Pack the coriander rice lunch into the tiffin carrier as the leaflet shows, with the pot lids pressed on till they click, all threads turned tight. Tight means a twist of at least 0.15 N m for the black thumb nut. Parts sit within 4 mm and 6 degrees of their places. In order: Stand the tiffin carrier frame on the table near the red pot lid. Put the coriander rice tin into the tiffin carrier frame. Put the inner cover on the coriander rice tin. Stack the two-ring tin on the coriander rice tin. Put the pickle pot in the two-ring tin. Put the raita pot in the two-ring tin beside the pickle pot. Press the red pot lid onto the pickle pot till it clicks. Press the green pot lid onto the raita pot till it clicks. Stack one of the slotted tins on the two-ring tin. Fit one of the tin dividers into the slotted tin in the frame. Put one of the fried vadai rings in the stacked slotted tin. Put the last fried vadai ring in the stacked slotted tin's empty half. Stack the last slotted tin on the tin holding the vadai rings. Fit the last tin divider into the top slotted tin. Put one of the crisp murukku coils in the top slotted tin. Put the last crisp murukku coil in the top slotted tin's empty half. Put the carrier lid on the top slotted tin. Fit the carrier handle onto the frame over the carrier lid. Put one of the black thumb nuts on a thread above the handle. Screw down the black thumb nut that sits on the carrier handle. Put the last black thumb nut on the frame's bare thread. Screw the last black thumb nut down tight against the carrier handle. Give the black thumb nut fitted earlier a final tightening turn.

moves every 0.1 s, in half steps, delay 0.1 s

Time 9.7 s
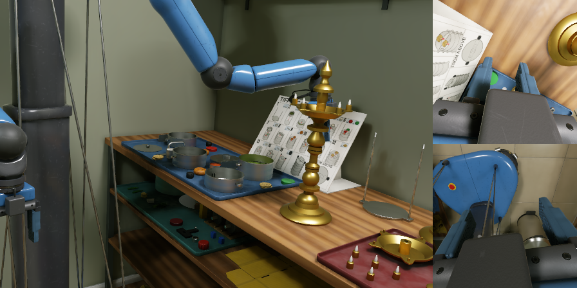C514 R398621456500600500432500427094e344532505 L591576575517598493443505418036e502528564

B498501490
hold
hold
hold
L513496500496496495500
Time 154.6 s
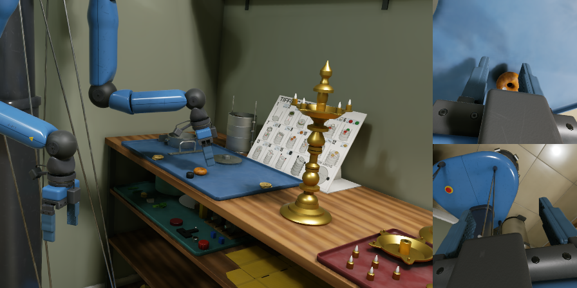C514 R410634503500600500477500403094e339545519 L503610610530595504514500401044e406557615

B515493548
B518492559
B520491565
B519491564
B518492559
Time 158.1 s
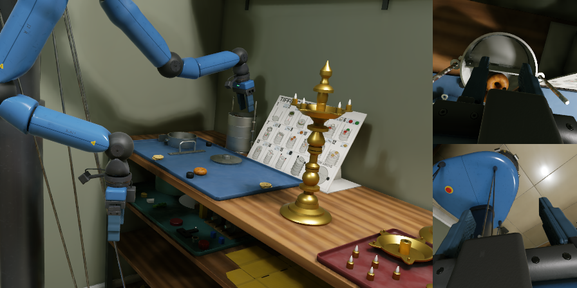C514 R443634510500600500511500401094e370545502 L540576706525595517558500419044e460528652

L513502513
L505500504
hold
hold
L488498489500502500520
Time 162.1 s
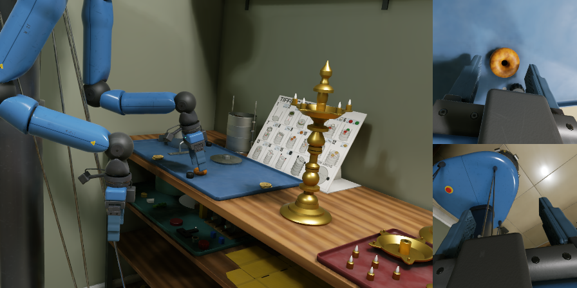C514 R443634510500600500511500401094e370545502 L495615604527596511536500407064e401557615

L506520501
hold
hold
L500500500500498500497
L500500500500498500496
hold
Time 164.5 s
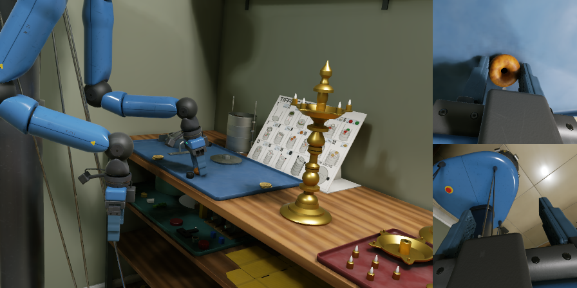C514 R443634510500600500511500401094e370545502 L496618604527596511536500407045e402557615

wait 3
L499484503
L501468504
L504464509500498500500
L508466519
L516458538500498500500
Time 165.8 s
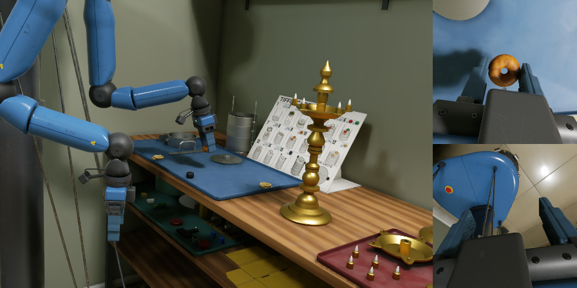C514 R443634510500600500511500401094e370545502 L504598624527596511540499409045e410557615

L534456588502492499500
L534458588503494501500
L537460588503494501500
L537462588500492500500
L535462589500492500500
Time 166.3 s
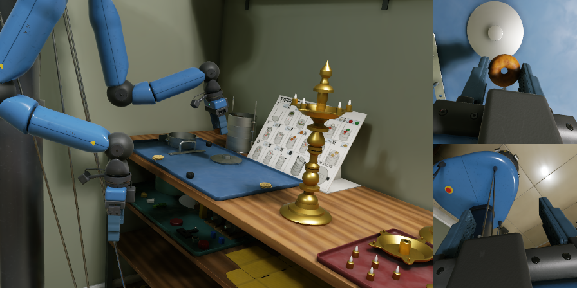C514 R443634510500600500511500401094e370545502 L513587648527595513546499411045e426555621

L535462589502494499500
L535464589502494499500
L537466591502492499500
L539470592502492499500
L539474592500494500500
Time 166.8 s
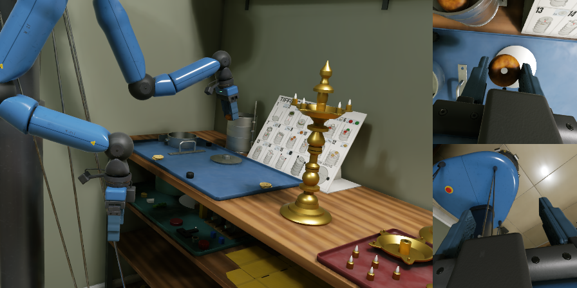C514 R443634510500600500511500401094e370545502 L523577673526595515552499415045e442547633

L540482593500494500500
L542492592500494500500
L543498587502494499500
L542502578502494499500
L534504559
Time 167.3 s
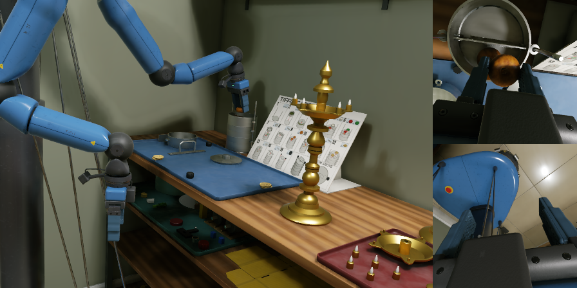C514 R443634510500600500511500401094e370545502 L535575698525596516557499418045e456534647

L528504542500498500500
L524504529
L520502523
L511500512
hold
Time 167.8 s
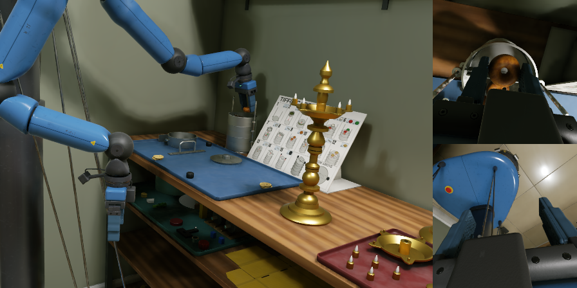C514 R443634510500600500511500401094e370545502 L542576708524596516558499419045e462525653

L500500500
hold
L500500500
L502510499501498502500
L502524499
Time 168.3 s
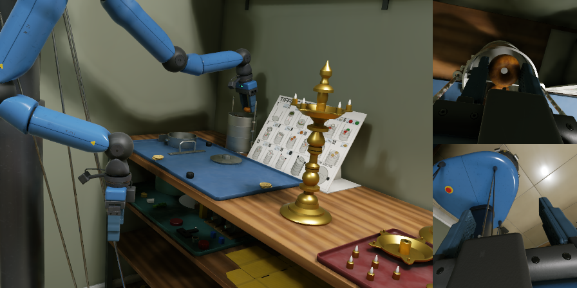C514 R443634510500600500511500401094e370545502 L542576708524596517558499419045e462525653

L502536499503500501500
L500542500
L499538498
L499528498
L499520498
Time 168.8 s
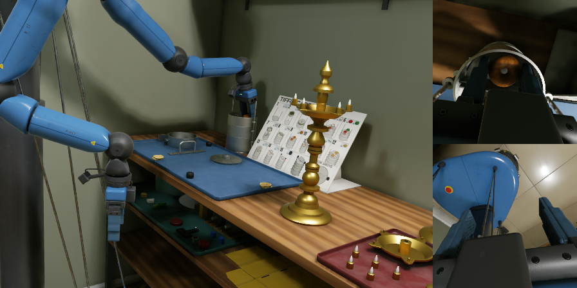C514 R443634510500600500511500401094e370545502 L542586708523596518558501419045e462525653

L500514500
L500508500
hold
hold
L500502500500500500510
L500502500500500500506
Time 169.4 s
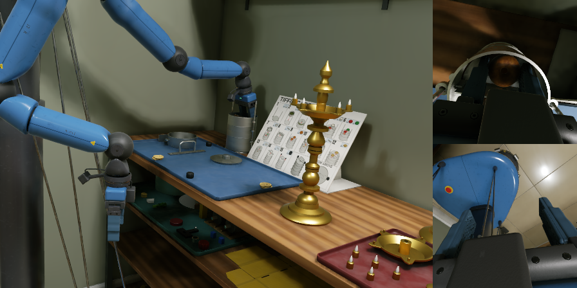C514 R443634510500600500511500401094e370545502 L542589708524595518558501419045e462525653

hold
hold
L500490500
L500474500
L500458500
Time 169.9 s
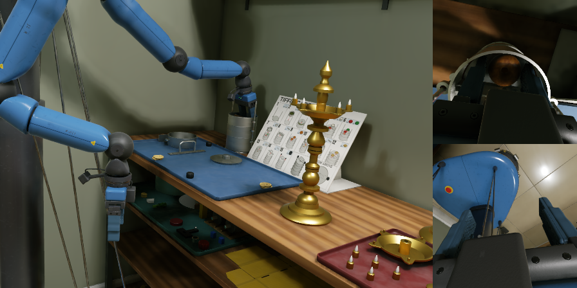C514 R443634510500600500511500401094e370545502 L542587708524595518558501419051e462525653

L500444500
L494448499498500501500
L487466494498498501500
L473482489497496502500
L458492484495494503500
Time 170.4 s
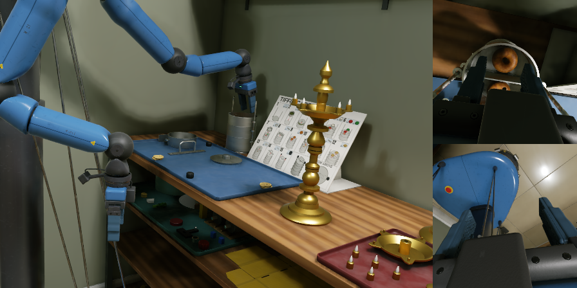C514 R443634510500600500511500401094e370545502 L540576707523596517559500419051e461526652

L440494478493490504497
L421498471492486506500
L408502467490484507500
L405510465489484509500
L406522464489484509500
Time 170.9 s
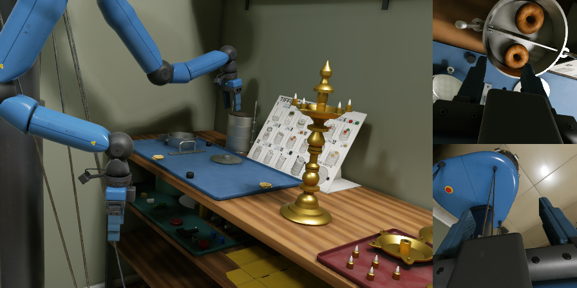C514 R443634510500600500511500401094e370545502 L521575700517598513568498427048e450538647

L408534467489482509497
L411544468489482509500
L415550470491482511497
L420552474491482511500
L426552475491484511497
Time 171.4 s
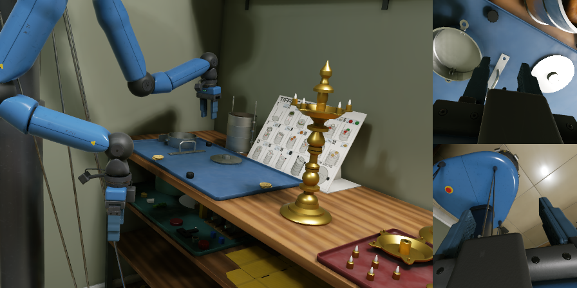C514 R443634510500600500511500401094e370545502 L496586691507600506579498439042e434549639

L438546479493486507500
L454534485494488506497
L466524489496492505500
L473522492498494504497
L479516494498496504500
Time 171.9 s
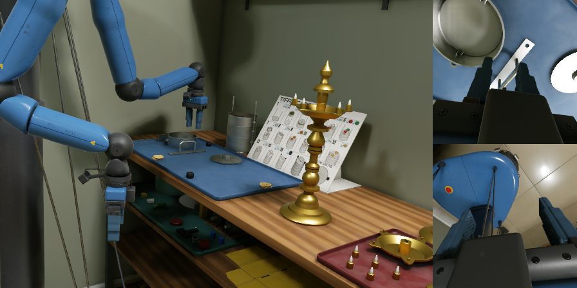C514 R443634510500600500511500401094e370545502 L482597686500600501586500449033e424553632

L491506497499498503497
hold
L500500500500500500497
L500500500
L500500500500500500497
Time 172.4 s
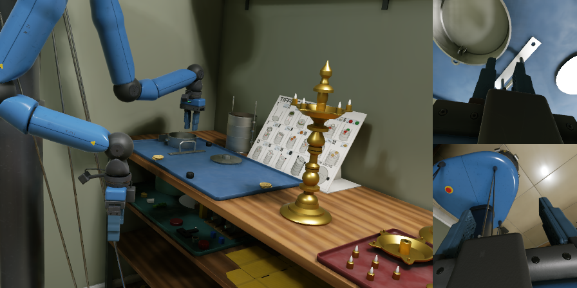C514 R443634510500600500511500401094e370545502 L480598686499600500587501450027e423554632

L504506507500500500495
L512520521
L517528529499502498500
L519530528
L514530522
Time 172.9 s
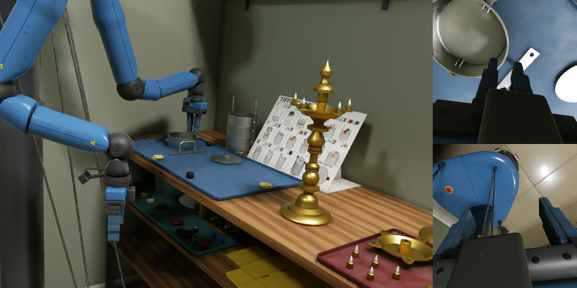C514 R443634510500600500511500401094e370545502 L484603691500600500586500449022e426552636

L507530510
L499534503
L499536498
L499528498
L500514500
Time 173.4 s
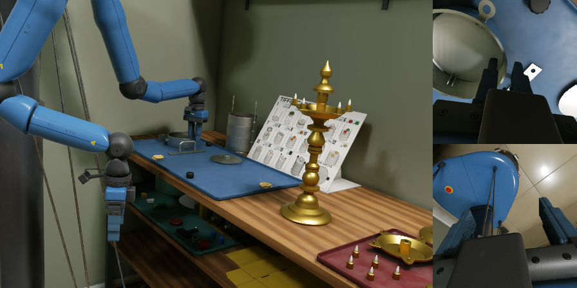C514 R443634510500600500511500401094e370545502 L484612692500600500586500449022e427552637

hold
hold
L500498500500500500478
hold
hold
hold
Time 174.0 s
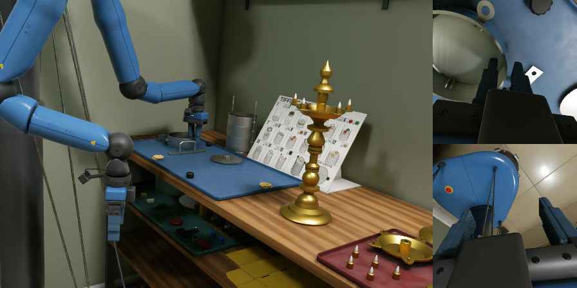C514 R443634510500600500511500401094e370545502 L485613692500600500586500449018e427551637

hold
hold
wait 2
L500486500
L500474500
L500480500
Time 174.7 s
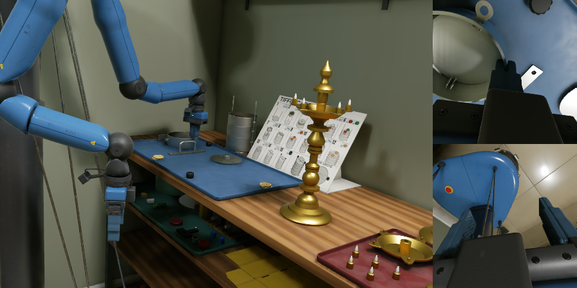C514 R443634510500600500511500401094e370545502 L485611692500600500586500449004e427552637

hold
hold
hold
R500494500 L500494500
R500482500e500482500 L500480500e499482498
R500466500e500464500 L499464498e499464498
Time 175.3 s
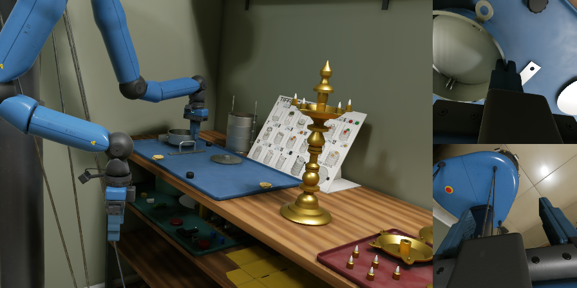C514 R443633510500600500511500401094e370543502 L485608692500600500586500449004e427550637

R500458500e500456500 L499456498e499456498
R499462498e500458500 L499460498e500458500
R499472498e500468500 L500470500e500468500
R500488500
hold
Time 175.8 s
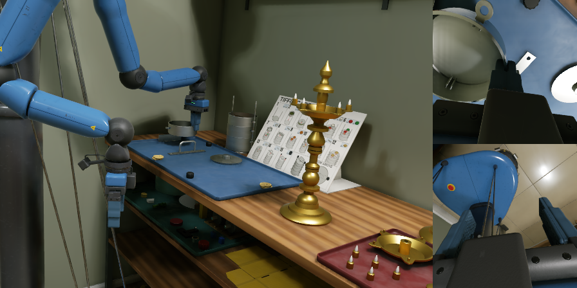C514 R443624510500600500511500401094e370535502 L485599692500600500586500449004e427541637

hold
hold
hold
L505488497500508500500
L510478493500516500500
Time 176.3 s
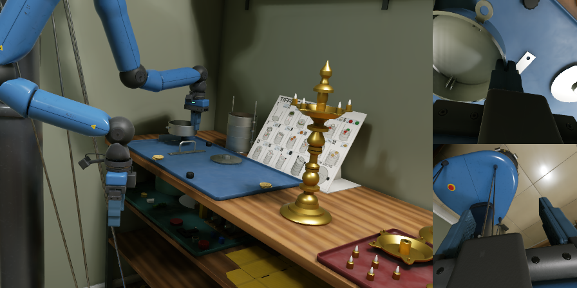C514 R443624510500600500511500401094e370535502 L485599692500600500586500449004e427541637

L515472490501520502500
L517470489501524502500
L520466487500528500500
L524460486500532500500
L523458484498534501500
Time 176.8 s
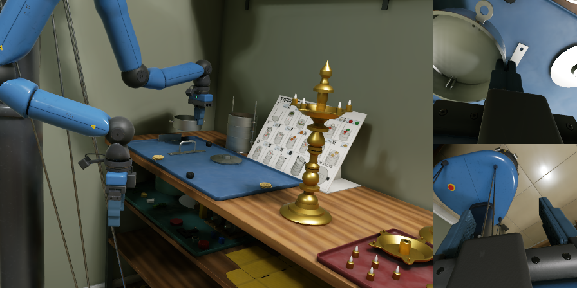C514 R443624510500600500511500401094e370534502 L489591689500600500572500430004e430540637

L525458483498534501500
L526460485500536500500
L527460487502536499500
L527462487500534500500
L528462488500534500500
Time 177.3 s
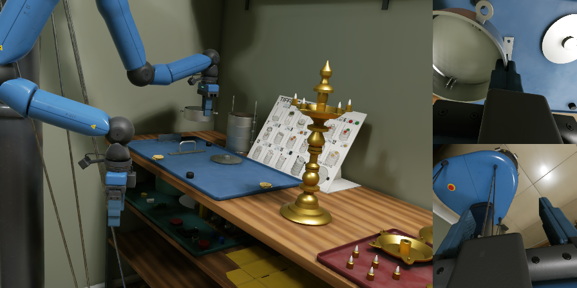C514 R443624510500600500511500401094e370535502 L497580685500600500544500410004e435538638

L530464487502536499500
L531468489503536498500
L532470491504534495500
L531474492502534496500
L532476493503534498500
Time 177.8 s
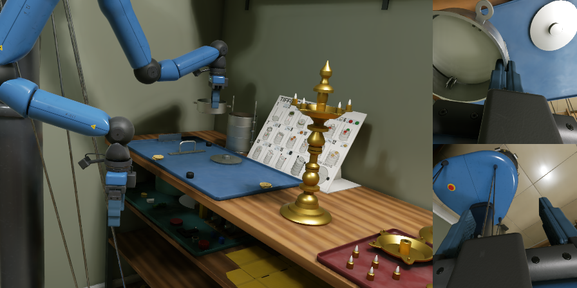C514 R443624510500600500511500401094e370534502 L504572682502600501516501401004e440536639

L533476495503534498500
L534478497503536498500
L534478501503536501500
L534480504501534502500
L535480506501534502500
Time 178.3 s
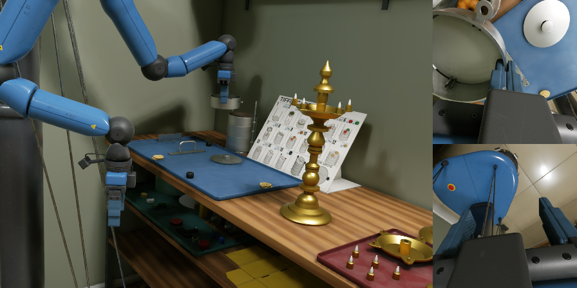C514 R443624510500600500511500401094e370534502 L515565682504600502478503402004e448531641

L532482512501532502500
L532484519499528503500
L527490523499522503500
L524494522499516503500
L523498523499512503500
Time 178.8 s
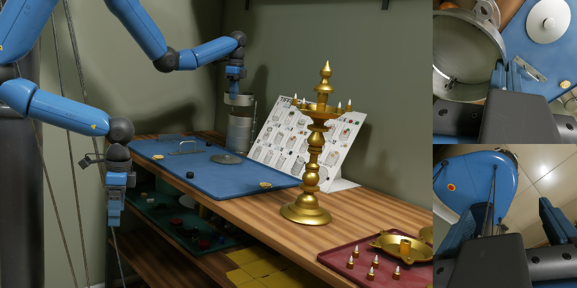C514 R443624510500600500511500401094e370534502 L523562686501600501454501411004e457523646

L522498522499510503500
L513500513500506500500
L503498505
hold
hold
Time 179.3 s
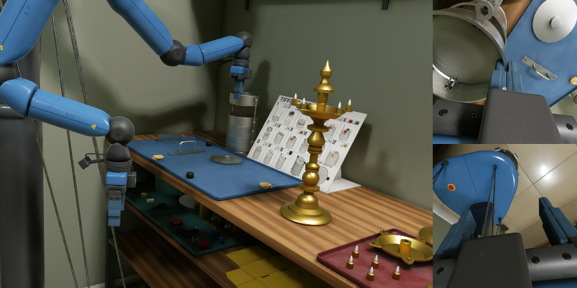C514 R443624510500600500511500401094e370534502 L527562690500600500448500414004e460519649

hold
hold
L502502499500502500500
L502504499500504500500
L502506499
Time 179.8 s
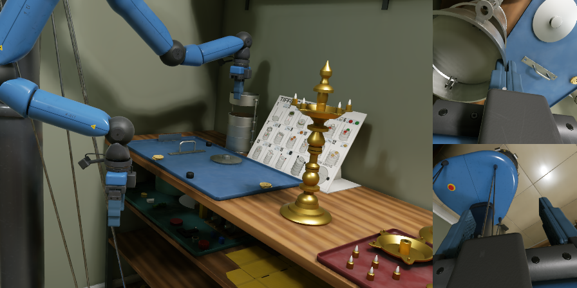C514 R443624510500600500511500401094e370534502 L527562690500600500447500415004e460519649

L500508500502502499500
L500510500
L500512500
hold
hold
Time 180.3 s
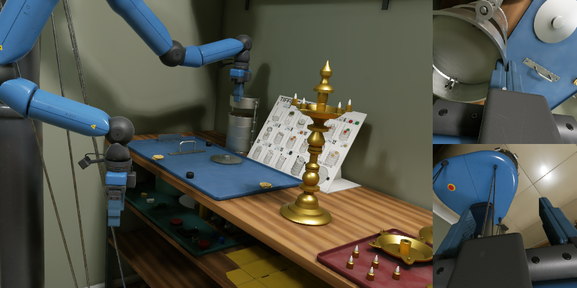C514 R443624510500600500511500401094e370534502 L527565690500600500446500416004e460520648

hold
L499520498
L499538498
L500538500
L500528500
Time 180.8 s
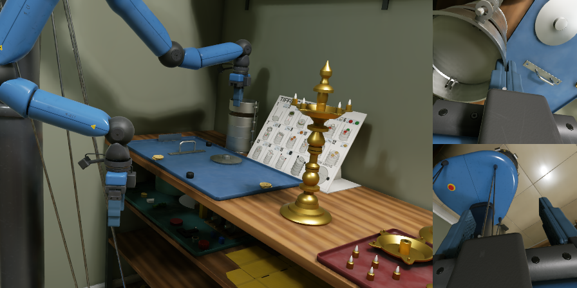C514 R443624510500600500511500401094e370534502 L527572689500600500446500416004e459521648

L500522500
L500518500
L500508500
hold
L500502500
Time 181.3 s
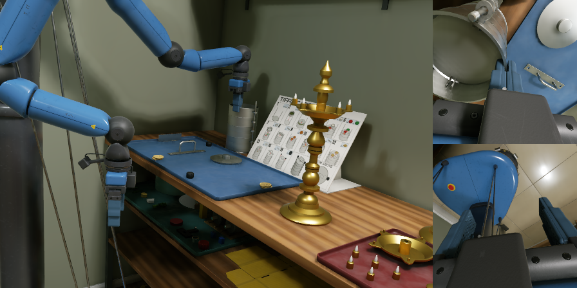C514 R443624510500600500511500401094e370534502 L527575689500600500446500416004e459521648

hold
L500502500500500500512
hold
hold
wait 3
L498496501
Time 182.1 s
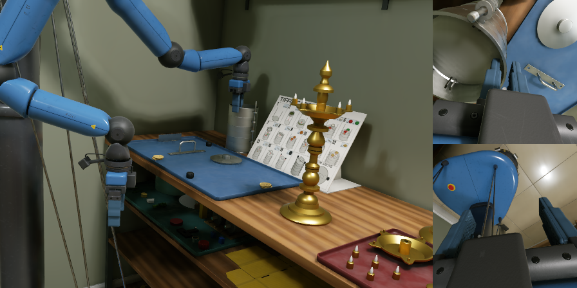C514 R443624510500600500511500401094e370535502 L527576689500600500446500416016e459521648

L498480501
L500466500500500500512
L496460501500498500500
L488464503500494500500
L476474507500488500500
